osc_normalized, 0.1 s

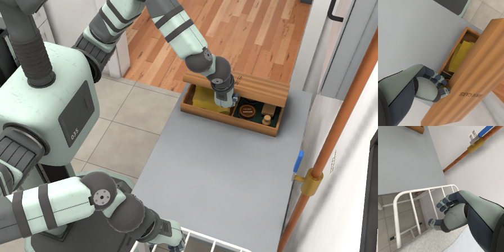R 459 -234 174, -18 -10 -98, 86 47 -21, 30, tips 13 18 105, 17 61 106, 3 61 105, -11 61 102. L 470 298 140, 19 84 -51, 0 52 86, 7, tips 13 -31 104, 17 -50 105, 3 -50 105, -10 -44 102. Base. Camera 632 -554 1049, -20 59 -78, 94 34 1

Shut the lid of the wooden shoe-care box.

[0.000, 0.000, 0.000, 0.000, 0.000, 0.000, 0.23, 0.000, 0.000, 0.000, 0.000, 0.000, 0.000, 0.000, 0.000, 0.000, 0.000, 0.000, 0.000, 0.000, -0.037, -0.090, 0.106, -0.001, 0.000, 1.00, 0.000, 0.000, 0.000, 0.000, 0.000, 0.000, 0.000, 0.000, 0.000, 0.000, 0.000, 0.000, 0.000, 0.000, 0.000]
